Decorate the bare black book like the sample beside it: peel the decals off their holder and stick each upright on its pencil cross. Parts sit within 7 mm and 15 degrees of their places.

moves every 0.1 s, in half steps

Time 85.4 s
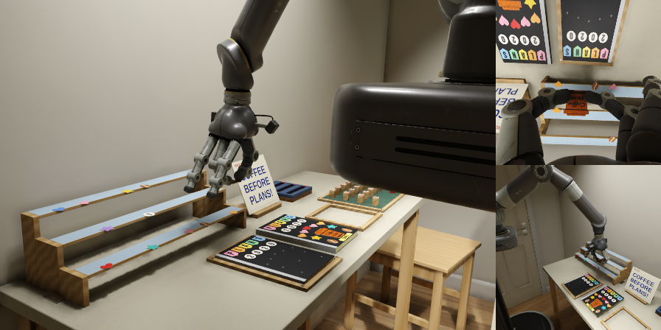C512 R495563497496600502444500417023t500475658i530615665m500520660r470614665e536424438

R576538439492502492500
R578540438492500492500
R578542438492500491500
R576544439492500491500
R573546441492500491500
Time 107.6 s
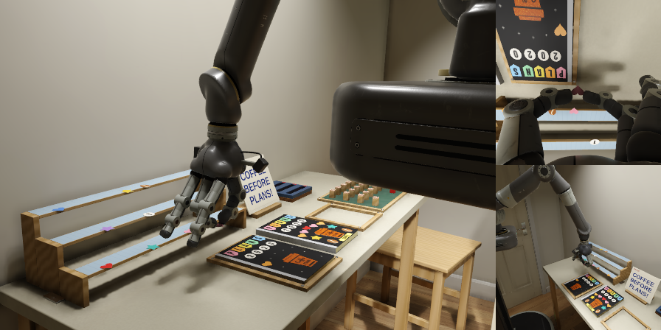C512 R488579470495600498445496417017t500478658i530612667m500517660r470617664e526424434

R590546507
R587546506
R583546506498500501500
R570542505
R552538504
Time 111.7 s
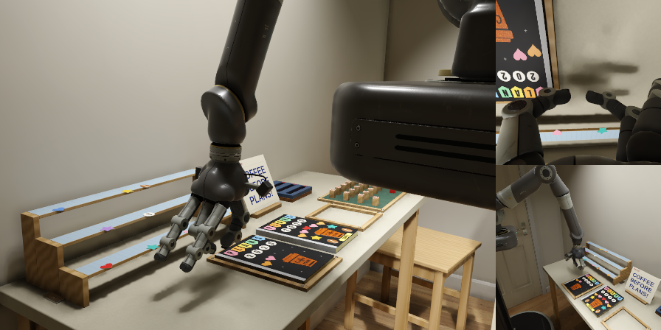C512 R484584455494600498443494418025t500475658i530625657m500523660r470625657e521425432

R401478457504498498500
R401480457e433496444
R401484457502500499500e435502445
R402488459504500500500
R404494458504498500500
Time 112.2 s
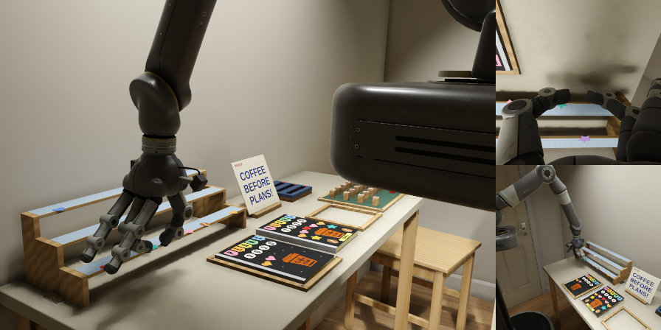C512 R456579444495600501443498418025t500475658i530625657m500523660r470625657e502425417

R409502461
R423514468502500499500
R444526476
R472530486503498501500
R493526499
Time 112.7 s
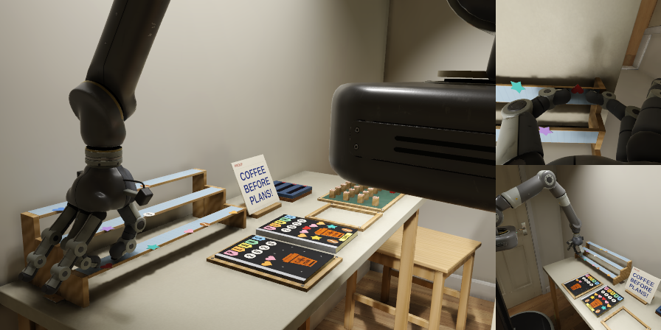C512 R438584436496600502444500417025t500475658i530625657m500523660r470625657e490433410

R501514502
hold
Rm500500501
hold
Rt500503501m500497501
Rt500504501m500496501
R503506501m500496501
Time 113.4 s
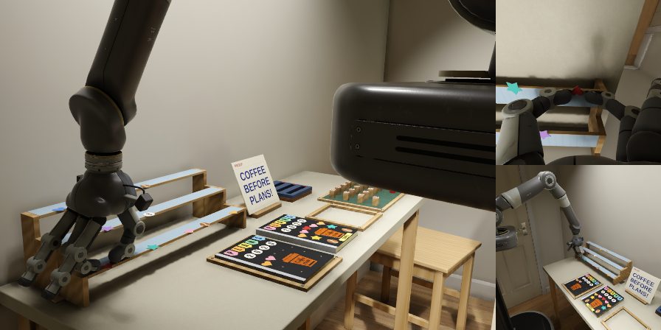C512 R438585436495600503444500417020t500477658i530625657m500520660r470625657e490433410

Rt500499500m500500501
Rt500500499i500498501m500499499r500497503
Rt500502499i500494505m500496498r500493506
Rt500502499i500493506r500493506
Rt500503500i500492506m500495499r500492506
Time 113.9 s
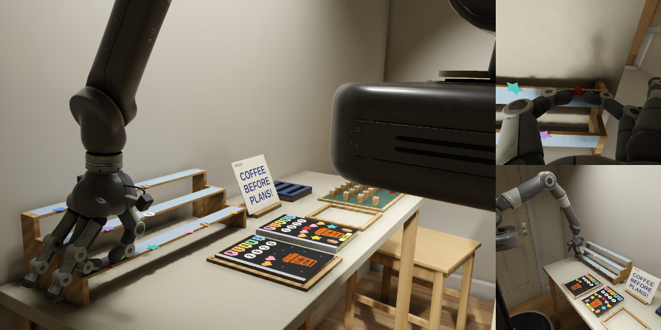C512 R438585436495600503444500417017t500478657i530620661m500518659r470620661e490434410

Rt500504499i500492506r500492506
R502502499i500492506r500492506
R502500499i500492505m500495498r500492505
R502498499i500492505r500492505
R502496499i500492505r500492505
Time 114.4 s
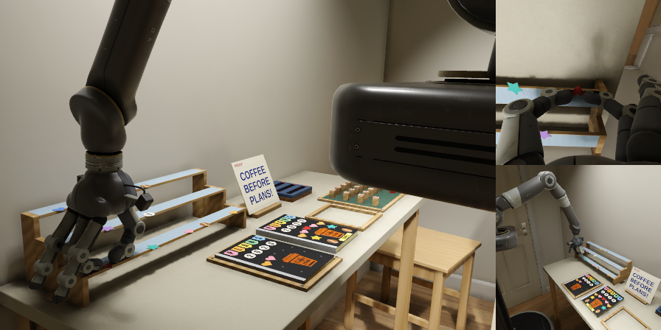C512 R438585436495600503444500417017t500478657i530608669m500518659r470608669e490433410

R500492500t500504499i500492505m500494498r500492505
R500488500i500492505r500492505
R501484502
R501484502
R500490500
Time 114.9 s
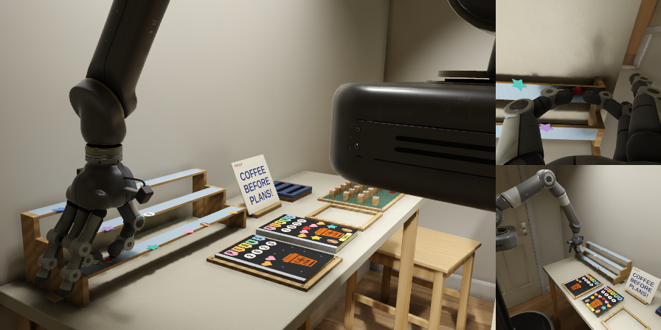C512 R438582436495600503444500417017t500478658i530599675m500518660r470598675e491431409

hold
hold
R514488507
R531476517i500501499m500495498r500501499
R557478532498500501500i500503498m500496498r500503498
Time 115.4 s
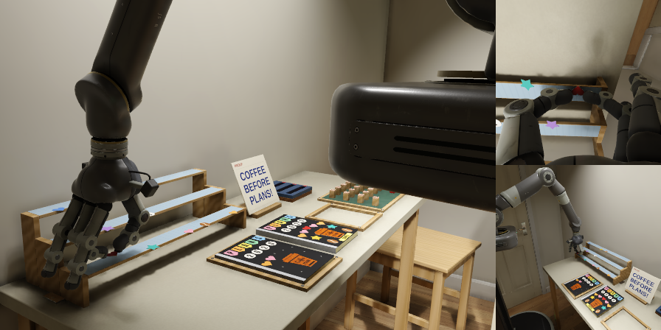C512 R441579438495600503444500417017t500478658i530598675m500518660r470598675e494428410

R577490543497500499500t500503499i500504497r500504497
R587498550497500499500i500505497m500497498r500505497
R588504549t500502499i500506496r500506496
R588508549498500501500i500506496r500506496
R588512549i500506497m500497499r500506497
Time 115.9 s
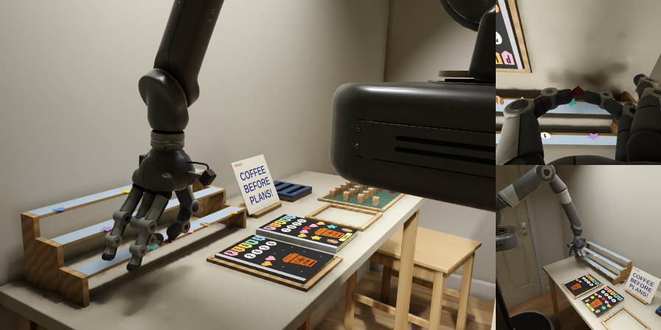C512 R465578451495600501445498417017t500478658i530605671m500518660r470605671e508423422

R588516549497500499500i500505497r500505497
R588516549497500499500i500504498r500504498
R587518550e555510542
R587520550498500501500e554512540
R586522548i500501499r500501499
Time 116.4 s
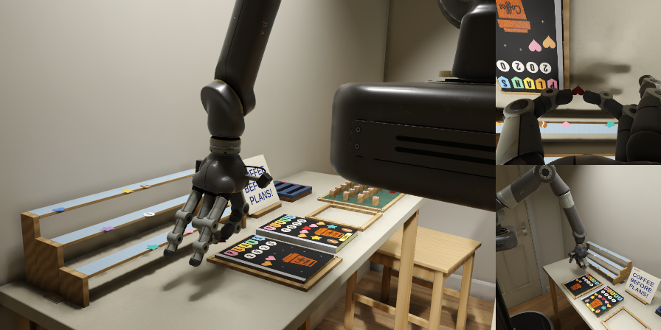C512 R490583464495600499445497417017t500478658i530611668m500518660r470611668e524426434

R586524548497500499500i500501499r500501499
R582524545
R577526543
R563528536498500501500r500501499
R549528527
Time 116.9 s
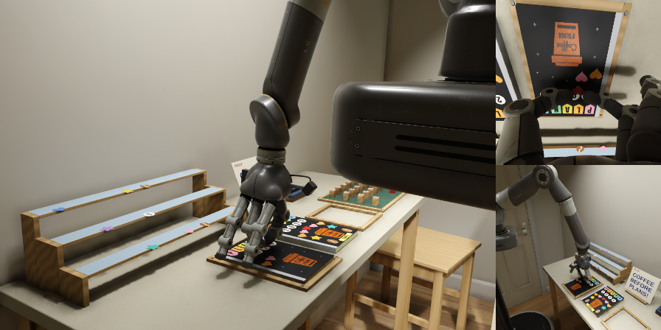C512 R511591476495600497445495417017t500478658i530612667m500518660r470612667e541432444

R528526514
R509522505
R501512502
R500504500
hold
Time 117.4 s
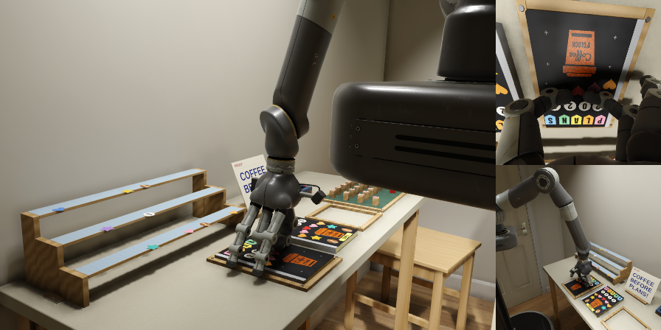C512 R515595478495600497445495417017t500479658i530612667m500518660r470612666e543436447

hold
Rt500501500m500499499
Rt500501500m500499500
Rt500498500m500502500
Rt500497500m500503500
Rt500496500m500504500
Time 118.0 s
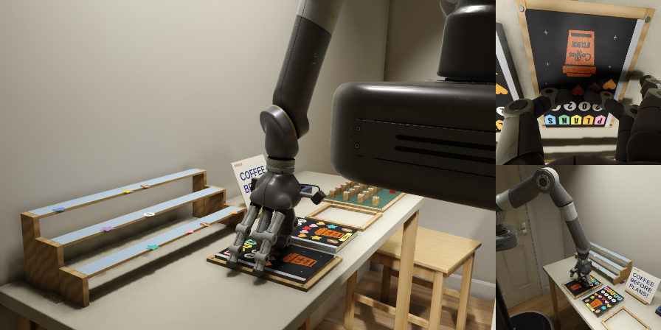C512 R515595478495600497445495417020t500477657i530612667m500520660r470612666e543436447

hold
Rt500497500
hold
R500496500
R500490500t500498501
R498488490498500501500t500500501i500505497r500504497
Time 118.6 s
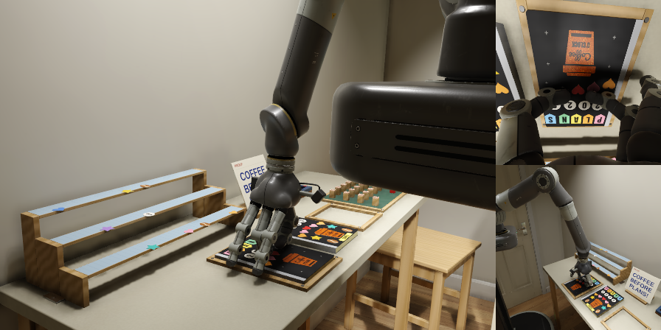C512 R515594478495600497445495417025t500474657i530612667m500522661r470612666e543436446

R497492473494500502500i500508494r500508494
R497502473495500504500t500501500i500509493r500509494
R496512486t500501500i500507494r500507495
R498514496i500505495r500505496
R500510500i500504497
